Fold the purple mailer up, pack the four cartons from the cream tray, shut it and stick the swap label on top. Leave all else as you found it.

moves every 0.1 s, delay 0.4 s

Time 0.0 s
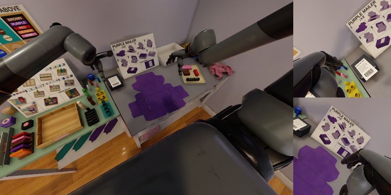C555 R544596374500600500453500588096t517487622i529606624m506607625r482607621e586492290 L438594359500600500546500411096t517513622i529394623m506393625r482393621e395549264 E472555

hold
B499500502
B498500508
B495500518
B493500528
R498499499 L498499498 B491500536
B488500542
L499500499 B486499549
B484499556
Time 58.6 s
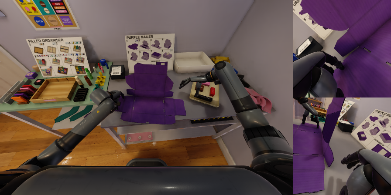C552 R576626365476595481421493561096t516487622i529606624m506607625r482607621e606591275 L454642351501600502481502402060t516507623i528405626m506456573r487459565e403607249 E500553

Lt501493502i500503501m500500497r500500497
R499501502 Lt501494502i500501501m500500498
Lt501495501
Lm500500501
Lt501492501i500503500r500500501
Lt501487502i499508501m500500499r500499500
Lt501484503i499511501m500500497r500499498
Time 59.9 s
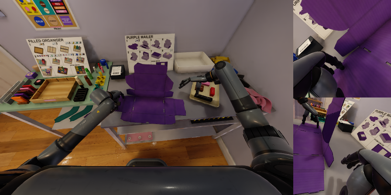C552 R576626365476595481421493561096t516487622i529606624m506607625r482607621e607591274 L454642351501600502481502402059t516507623i528405626m506456566r487458559e403607249 E500553

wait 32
Rm500499500
Rm500481499r501492502
Rm500456486r504458495
Rm500444463r505436468
Rm500458457r504447448
Rm500482469r501476454
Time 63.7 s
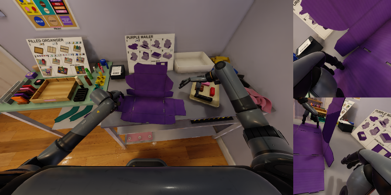C552 R576626365476595481421493561096t516487622i529606624m506602625r482606622e606591274 L454642351501600502481502402060t516507623i528405626m506455563r486457557e403607249 E500553

Rr500496476
Rm500499494r500500492
Rm500500496
Lt501488502i499507501r500500499
hold
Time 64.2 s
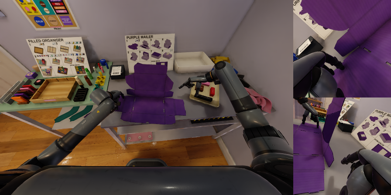C552 R576626365476595481421493561072t516487622i529606624m506544579r487540570e606591274 L454642351501600502481502402060t516507623i528405626m506455563r486457557e403607249 E500553

R499501501500501500500t500508502i500498501
R499496484502505498500t500514502i499493502e514503474 L498507499t501490502i500505501m500500502r500501501
R498489462504510496500t500516499i499489501 L498496498498501501500t501496501i501500500m500501507r500502506
R494485449505512496500t500513495i499489501 L503490498500506502500t501502500i500496499m500501507r500502506
R489485446507512497500t500511489i499490497 L509487496502513502500t501506499i501494499m500500506r500501505
R477492452508511498500t500511486i499489491 L511491496502517501500t500505499m500500506r500500506
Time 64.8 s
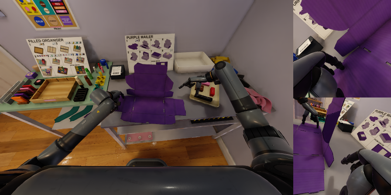C552 R576625364476596482422492562067t517491623i529605624m506544575r487540567e609591269 L454642350501600502481502402059t516506623i528405626m506455563r486457556e403607249 E500553

R465501460508510500500t500504493i499488486 L511496498502519501500r500500505
R457507469509508501500t500504494i499491487e484516456 L512499499502519501500t500501500
R454510476510506502500t501505499i500496501m500500499r500500499 L512499499502518501500
R463508483508504502500t500500499i500502501 L510499499501514501500
R476505489505502501500t501504500i500495497 L507499499501509501500
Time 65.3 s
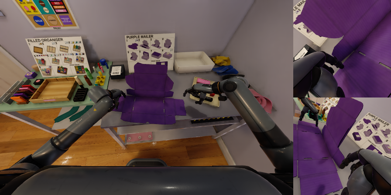C552 R568619338480598500436487576035t517513611i527584619m506544575r487540567e615594234 L458637349499600503462503408062t517507624i528401625m506456573r487459565e398602251 E500553

R483504492503502501500t501512498i499485491m500500497r500500498 L506500500501507500500
R485505492503502501500t502522495i499478489r500500497 L505500500501506500500
R485504493503502500500t499498499i500503500m500500501r500500501e496501491 L504500500500505500500
R485503494503502500500t499488501i501513503e528473504 L504499500500506500500
R483505493504503500500e552445518 L506499500501507501500
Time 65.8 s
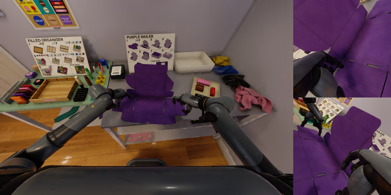C552 R549623328478596515444475579026t517517609i527576611m506544574r487540566e607602221 L463636348498600507439504421063t517507624i528400625m506456575r487459567e396599254 E500553

R477508488505503501500e533462514 L508499501501509501500
R470508484506503502500t500498500e498502496 L509500500501512501500
R464509482508503502500e472531479 L510499499501514501500
R459511480509504502500e453541466 L512498500502516501500
R463515483508504502500e449534465 L515498501502517501500
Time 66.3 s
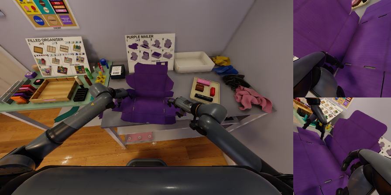C552 R540625324479595523447470579028t517516608i527577609m506544575r487540567e618588223 L466636348498600508429504429063t517507624i528400625m506456575r487459567e395597257 E500553

R477521490505502501500e463519475 L516498501502518501500
R491528496502501500500e479509485 L517498501502518501500
R498530500 L518498501502518501500
R500527502 L519499502502519501500
R501522505 L520502503501518501500
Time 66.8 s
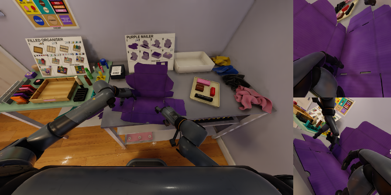C552 R521632315477590537454457578029t517515608i527578609m506544575r487540567e598604209 L473635348498599512412504453063t517507624i528400625m506456575r487459567e396593265 E500553

R501515508 L519507504501514501500
R501507510 L515515505501508500500
R501501510 L509518504
R501500510 L503514502500500500500
R501500507 L500511500
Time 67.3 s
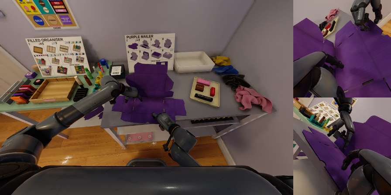C552 R520646316478590538454456578029t517515608i527578609m506544575r487540567e593607208 L483635350501599516401503486063t517507624i528400625m506456575r487459567e401592275 E500553

L499511500
R500500505 L499513500
Rt498502499 L499513500
hold
Rt497502499 L499513500t501498500
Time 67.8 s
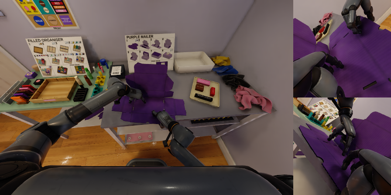C552 R520646320478590537455457578030t519514608i527578609m506544575r487540567e594608213 L487641352502598517401504491063t517508623i528400625m506456575r487459567e403594277 E500553

hold
R500498503t497503499 Lt501497501
R500494501t496503499 Li500499499
R500489503498500499500
R500487508494500497500 Lt501496501i500498499
R500486513492499495500
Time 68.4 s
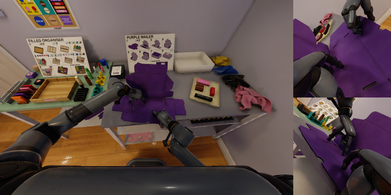C552 R520646321478590537455457578030t518514608i527578609m506544575r487540567e594608213 L487641352502598517401504490064t516509623i528401625m506456575r487459567e404594278 E500553

R500483515492499494500 Lt502496501i500499500
R500480516493499495500t497506497
R500481515t498505497 Lt502496501
R500482516498499499500t500504497 Lt501495502
R499484518
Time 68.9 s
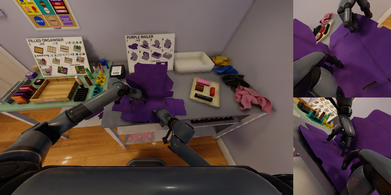C552 R520642322483594529453466581032t518512610i527578609m506544575r487540567e599608224 L487641352502598517401504490064t516509623i528400624m506456575r487459567e404594278 E500553

R500487520499500499500 Li500501501
R500490522498500499500t501501498 Lt501495501
R501494524497499498500 Li500502501
R501498525496499497500t500500499 L497513499t501495502i499507502r500500499
R501504525494500496500e499496532 Lt501488503i499514503m500500497r500500497
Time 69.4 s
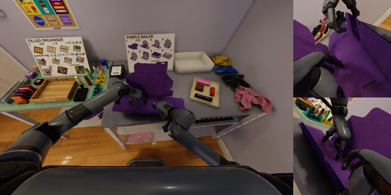C552 R521633329486596524451472583027t516517607i527578609m506544575r487540567e601608236 L487641352502598517401504490064t517508623i529399624m506456575r487459567e404594277 E500553

R500509524494500496500t499499499e498496531 Lt501486503i499517503
R501511520495500497500e497497524 Lt501480503i498523502m500500497r500500497
R501509514496500498500t498498500e497499514 Lt502474503i498528502m500500497r500500497
R501506508 Lt502475503m500500497r500500497
Rt498498500 L498515500t503482502i499518501m500500497r500500497
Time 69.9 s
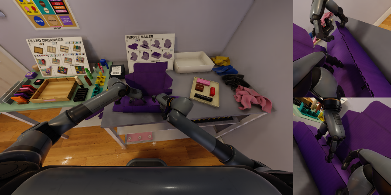C552 R522633341490598516450481585027t518517607i527578609m506544575r487540567e600607252 L487642352502598518401503490063t516507623i529398625m506456573r487459565e404594277 E500553

R502503503t498498500 Lt503492501i500508501m500500497r500500497
Lt503497501i500503501m500500497
Lt503500500i501500500m500500497r500499497
Lt502502500i500498500m500500497
Lt503503499i501496499m500500499r500499499
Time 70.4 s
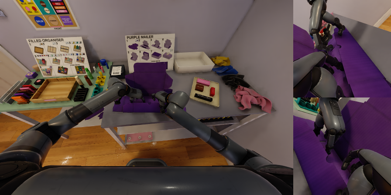C552 R522635345492599512450486585028t518516607i527578609m506544575r487540567e600607256 L488641352502598518401504490050t514499625i528409627m506456569r487459561e404594278 E500553

Lt503504499i501495499m500500501r500500502
Lt503505499i501494499m500500503r500500503
R501500499501500500500 Lt503506499i501494499m500500504r500501504
R500494490503500502500 Lt502506499m500500504r500501503
R499491482506500504500 Li500496499m500500503r500501503
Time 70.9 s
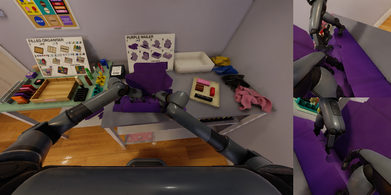C552 R522635345492599512450486585029t517515608i527578609m506544575r487540567e600607256 L488641352502598518401504491050t514499625i528409627m506456565r487458558e404594278 E500553

R498492479507500504500 L495515499i500496499m500500503
R498496479506500503500 Lr500500502
R498501481503500502500 Lm500500502
R498502484 Lt502505499
R499498488497502499500t501500500 Lr500500501
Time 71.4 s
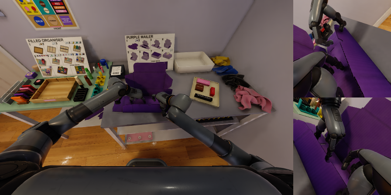C552 R521632339489598519451478584030t516515608i527578609m506544575r487540567e601608246 L488641352502598518400504491053t515501625i528406626m506456570r487459563e404594278 E500553

R499492491494505497500
R499485493492507496500 Lm500500501
R500482494490508496500
R500482494490509495500
R500485496492507495500
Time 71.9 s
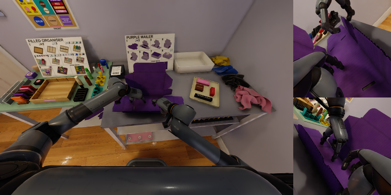C552 R521630329488597521453476585030t516515608i527578609m506544575r487540567e601608239 L487641352501598518400503491054t514501624i528404626m506456573r487459565e404594278 E500553

R500493499495503497500
hold
hold
L496515499
Rt500500501i500501502
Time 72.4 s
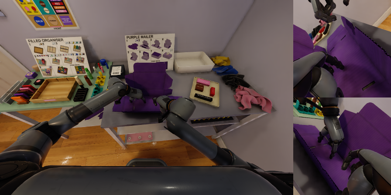C552 R522621325497600508465492593030t517515608i527578609m506544575r487540567e596611247 L488641352501598518400503491054t514500624i528404626m506456573r487459565e404594278 E500553

Rt500497506i500506508m500500509r500499504
Rt500488513i501516514m500512532r500500521
Rt500478513i502520512m500541546r499523547
Rt500478507i502520505m500555537r496558549
Rm500548518r495560531
Rm500527503r497540507
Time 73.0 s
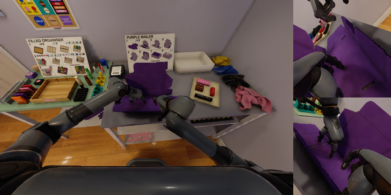C552 R522621324498600507465493593038t517511615i527586618m506544588r487538574e596611247 L488641352501598518400503491054t514501624i528404626m506456573r487459565e404594278 E500553

Rt500496500i500501500m500512500r498519498
Rm500505499r499510498
hold
hold
R498501503499501500500t500503501r500499500
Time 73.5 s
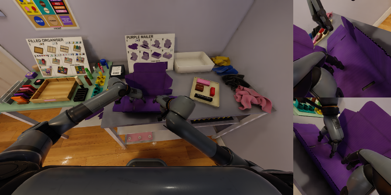C552 R522621325498600507465493593096t517489622i529606623m506605625r483601622e596611247 L488641352501598518400503491054t514501624i528404626m506456573r487459565e404594278 E500553

R493501509493504499500t500513502i499495501m500494500r501494500
R489501515487507498500t500518502i499489501m500488500r501488500
R490501514488506498500t500515501i499489501m500488500r501488500
R493502509493503498500t500504500i499488500m500488500r501489500
R496508506496502499500t500503500i500495500m500495500r500495500
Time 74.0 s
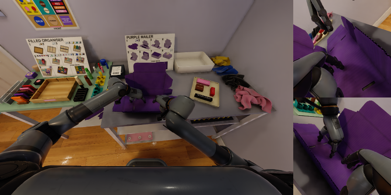C552 R521622326498600502467497594096t517491623i529604624m506606625r482605621e593612251 L487641352501598518400503491054t514501624i528404626m506456573r487459565e403594278 E500553

R497516505496502499500i500496500m500495500r500495500
R498525504t500506500i500499500m500499500r500496500
R498530503t501516499i500493500m500496499
R500526507t500501500i500499500m500499500
R500519513t500495500i500499500m500498500
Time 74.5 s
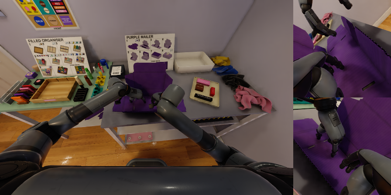C552 R517625329500599488475512596068t517505624i527590625m506591625r484590621e586613260 L487641352501598518400503491054t514501624i528404626m506456573r487459565e404594278 E500553

R500512518
R499507518
R499507516
R499509513
R500511508t500501500
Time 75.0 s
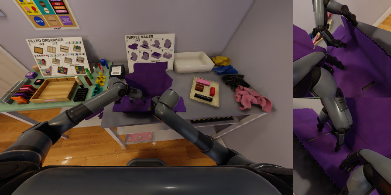C552 R517636334501599488475512596064t517507624i527587625m506588624r484587621e586614259 L488641352501598518400503491054t514501624i528404626m506456573r487459565e404594278 E500553

R500511503
R500509501t500502500
Ri500501500
Rm500502501
L496515500
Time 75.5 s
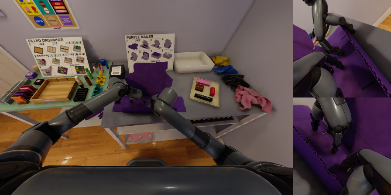C552 R517640339500599489475511596064t517505624i527586625m506586624r484587621e585614261 L488641352501598518400503491054t514501624i528404626m506456573r487459565e404594278 E500553

hold
R500510501i500502500
R500511501m500503501
hold
Rt499501500
Ri500503500m500504502
Rm500505502
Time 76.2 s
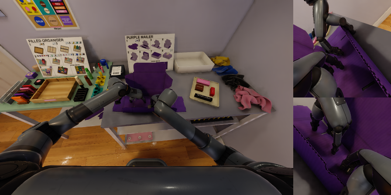C552 R517640340500600490475509596063t517506624i527586625m506586624r484587621e585614260 L487641353501598518401503490054t514501624i528404626m506456573r487459565e404594278 E500553

Rt500501500 L496512499t503505500i500498500r500500501
Ri500504500 L494500497498499500500t503507499i501496499
Rm500506502 L492485495498497499500t503508498i501494499m500500501r500500501
Rm500507502 L482473496497491498500t501507498i500494499r500500501
Ri501506500m500508502 L472472495494486497500m500500501
Rm500509501 L468474495493483497500t500503499
R501511500 L468476496494483497500
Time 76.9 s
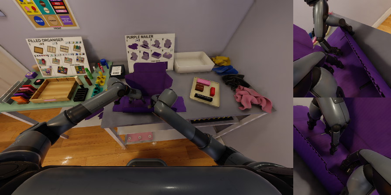C552 R517640339500600491475509596062t516506623i527585625m506584624r484587621e585614259 L486638350501599516401503488063t517507623i529399625m506456574r487459566e402593276 E500553

Rm500510501 L468478498494483497500t500501500
Ri501505499 L466482501495482497500
L462491508497482498500
Rm500510502 L459499515499482498500
Rt501500500i500504500m500511502 L461506524500483498500
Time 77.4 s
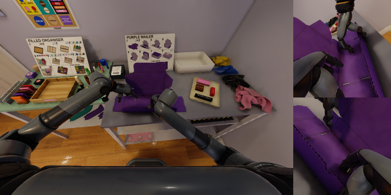C552 R517640339500600491475509596063t516507623i527586625m506585624r484587621e586614260 L469623347504600507409506458070t517513622i529396624m506456575r487459566e390586266 E500553

R501511500 L468511531501483499500
Ri500501500m500512502 L485515540500485499500
L502519544500489500500
R501511501496500500500i500500501m500512502 L516523536500493501500
Rt500501501i500499501m500513503 L522524521500496501500
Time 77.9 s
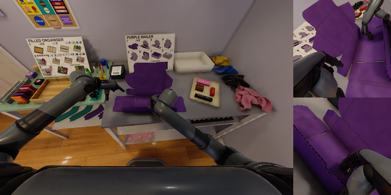C552 R517640339500600491475509596065t517506623i528590624m506585624r484587621e586614260 L449622356506600507429509430070t517513622i529397624m506456575r487459566e386584258 E500553

R501511500m500514502 L517519504498502500500
Ri500499500 L509512491495507500500
Ri500501500m500507502r500499500 L500506485493511500500
Rt500507500i500497500m500500501r500495500 L495502483492514499500
Rm500498500 L497501480493513498500i500498499
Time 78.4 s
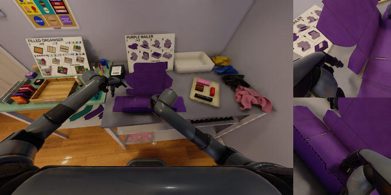C552 R517640339500600491475509596065t517506624i527589625m506585624r484587621e585614260 L454633369506600505437508423070t517513622i529397624m506456575r487459566e395591269 E500553

L503502478495510497500
Rt500505500i500497500m500498500r500497500 L512503476500505498500i500498499
Rt500507499i500496500m500498500 L520504477504500501500i500496499
Rt501508499i500495500m500497500r500498500 L527504481505497503500
Rt500506499i500496500 L531504487505496504500i500494498
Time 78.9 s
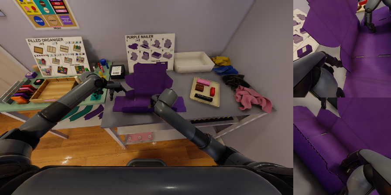C552 R517640339499600491475509596060t517509624i527588625m506583624r484583621e586614259 L454634358508599493422502438070t517513622i529397625m506456575r487459566e392587267 E500553

Rt500504500i500497500m500498500r500499500 L533504495505496503500
Rt500503500i500498500 L531505503503497502500
Rt500502501m500500501 L526505509501498501500
Rt500501500i500499501 L521506514
L515506515500499500500
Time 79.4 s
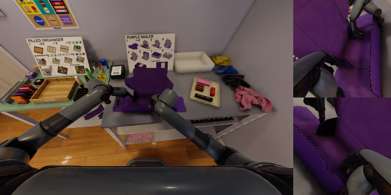C552 R517640339499600491475509596059t517509623i527588624m506582624r484580621e586614259 L468635349504600502425504434072t517513622i529394623m506456575r487459566e393593262 E500553

Rt500501500 L511505514i500499500
L505503509
Rm500501500
Rt500501500 Li500501500
R501511498 L498501500i500501500
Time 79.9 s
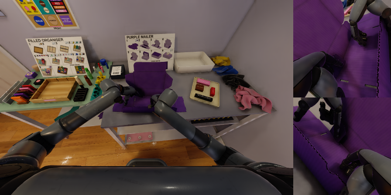C552 R517640339499600491475509596060t517508624i527588625m506582624r484580621e586614259 L479638355503600503426504432072t517513622i529393623m506456575r487459566e402597270 E500553

L493498493
L488495486
L491497489500500500500
hold
hold
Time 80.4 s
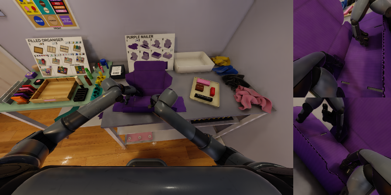C552 R517640339499600491475509596060t517508624i527587625m506582624r484580621e585614259 L478637354503600503426504433071t517513622i529395623m506456575r487459566e400597268 E500553

hold
hold
Li500501500
L500501502i500502500
L500502503i499503501
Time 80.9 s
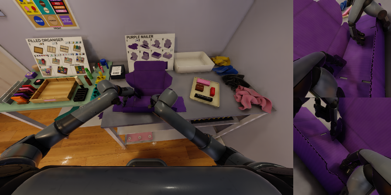C552 R517640339499600491475509596061t517508624i527588625m506582624r484580621e585614259 L475636351503600503426504433071t517513622i529395623m506456575r487459566e398596265 E500553

Li499504501
Li499505502
Li499505501
Li499504501
Li500499500
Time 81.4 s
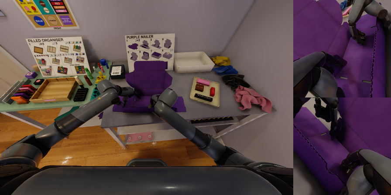C552 R517640339499600491475509596061t517508624i527588625m506582624r484580621e586614259 L475637351503600503426504433069t517513622i529398624m506456575r487459566e398596266 E500553

Li501493499
Li501491498
L493491499499502500500i501492498
L483479496499505500500
L479469492499510500500i500498499
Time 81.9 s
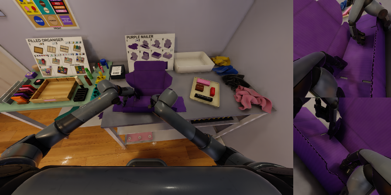C552 R517640339499600491475509596061t517508624i527588625m506582624r484580621e586614259 L475637351503600503426504433068t517513622i528401625m506456575r487459566e398596266 E500553

L479465488499516501500i500501500
L474474480499518501500i500501500
L469490470499517500500
L466499464499516500500
L467501463498515501500
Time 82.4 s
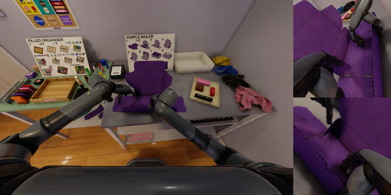C552 R517640340499600491475509596061t517508624i527588624m506582624r484580621e586614259 L467624347502600502417503444071t517513622i529394623m506456575r487459566e390587264 E500553

L478510468498513501500
L492521475498510500500
R501511498 L502529483499506500500
L507531491500503500500
L502523504501500499500
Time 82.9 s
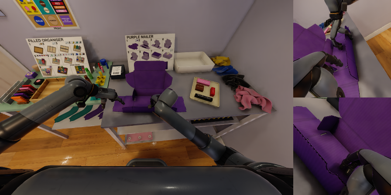C552 R517640340499600491475509596061t517508624i527588625m506582624r484580621e586614259 L451623329502600502405502470071t517513622i529395623m506456575r487459566e379574248 E500553

L495511519503497498500
L497504527503495499500
L504503528501494500500
L511503527498493499500
L517505524497493499500
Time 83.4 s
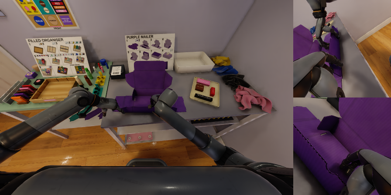C552 R517640339499600491475509596061t517508624i527588625m506582624r484580621e586614259 L451635327504600504404505474071t517513622i529395623m506456575r487459566e381579246 E500553

L523505519496494500500
L527505514495495500500
L529505507495496499500
L530505500496497499500i500498499
L528505493495499500500
